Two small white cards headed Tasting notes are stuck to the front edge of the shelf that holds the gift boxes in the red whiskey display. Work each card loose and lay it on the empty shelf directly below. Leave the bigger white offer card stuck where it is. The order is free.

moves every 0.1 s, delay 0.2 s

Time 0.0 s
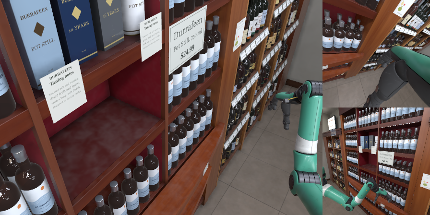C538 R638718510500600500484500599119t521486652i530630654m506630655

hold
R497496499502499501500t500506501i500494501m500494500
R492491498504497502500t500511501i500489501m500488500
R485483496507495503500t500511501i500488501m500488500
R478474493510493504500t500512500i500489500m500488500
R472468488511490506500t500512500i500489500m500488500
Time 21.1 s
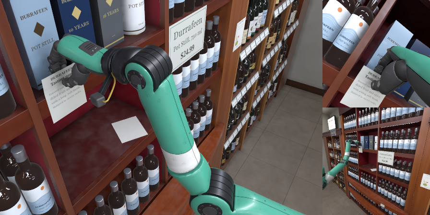C538 R440590401446574540440433544007t522542654i530570655m506569655

Rt500502499i500498499m500499499
Rt500505498i500497499m500499499
R500500500t501508497i500495498m500498499
Rt501510497i500495498m501497499
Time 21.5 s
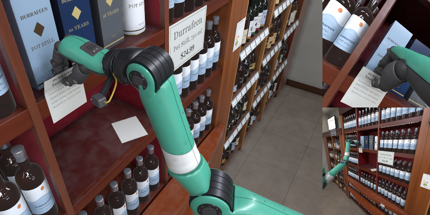C538 R441590400446574540440433544000t521546654i530565655m506566655

hold
Rt501510497i500495498m500497499
R500498500
hold
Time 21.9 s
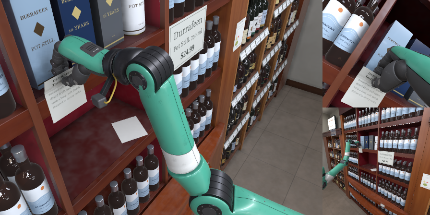C538 R441590400446574540440433544000t521547653i530565654m506565654

hold
hold
R505500497501500502500
R509502493
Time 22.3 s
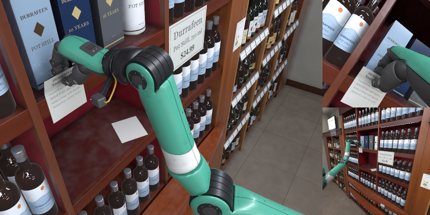C538 R441590400446574540440433544000t521547653i530565654m505565655

R511504492501500502500
R511506492501500502500
R512508491502500501500
R513509490502500501500
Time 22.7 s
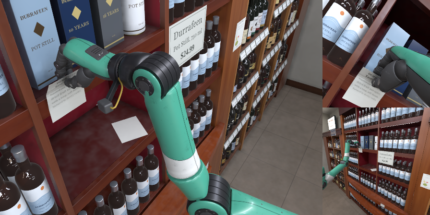C538 R444591398444572540442431543000t522548653i530564654m505565655

R514512490501500501500
R515514490501500501500
R513513491501500501500
R509510493
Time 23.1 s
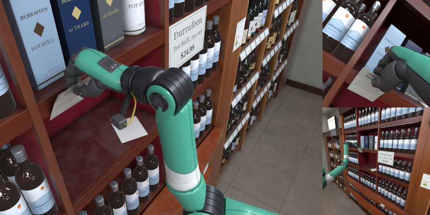C538 R450595394441569542444428540000t522548653i530564654m505565655

R505505496500500500500
hold
hold
hold
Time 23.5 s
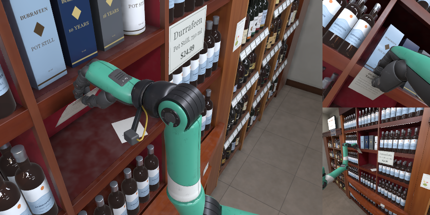C538 R454599391440567543445426539000t522548653i530564654m505565655

R500509502
R501521504
R500534506
R500543507
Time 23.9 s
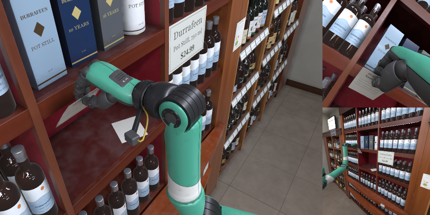C538 R454602391440568543445426539000t522548653i530564654m505565655

R499549510
R498551513
R495550517
R491548520
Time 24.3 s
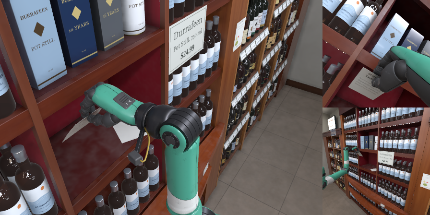C538 R454618394440567543445426539000t522548653i530564654m505565655

R487546524m501497498
R484544525
R483543527
R484543527
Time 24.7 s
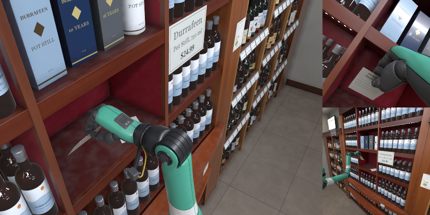C538 R450639403440567543445426539000t522548653i530564654m506565654

R484543526
R486541522
R490536516
R493532511499500499500
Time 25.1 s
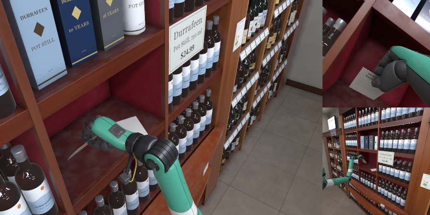C538 R443658414440568543445426540000t522548653i530564654m506564654

R496528506
R497528503499501499500
R498528502
R498527501499500499500
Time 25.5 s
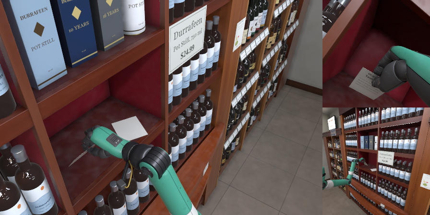C538 R439673420441569542444427540000t522548653i530564654m506564654

R499524501
R499519501499500498500
R499511501
hold
